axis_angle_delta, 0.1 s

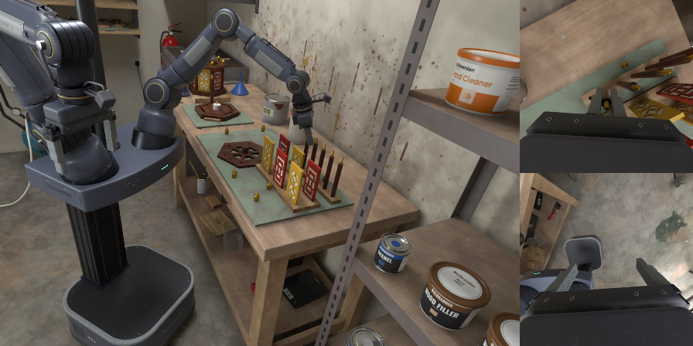R 330 -331 1187, 0 0 -100, 0 -100 0, 110. L 591 389 1027, 32 11 -94, 33 -94 0, 15. Base. Camera 897 -730 1546, -35 79 -51, 89 45 10

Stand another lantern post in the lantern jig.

right position: 0.0 0.0 0.0; rotation: 0.13 -0.99 -0.05 0.1
left position: -1.0 0.8 1.6; rotation: -0.01 0.05 1.00 1.5; gripper: 0.0
base: 0.0 0.0 0.0
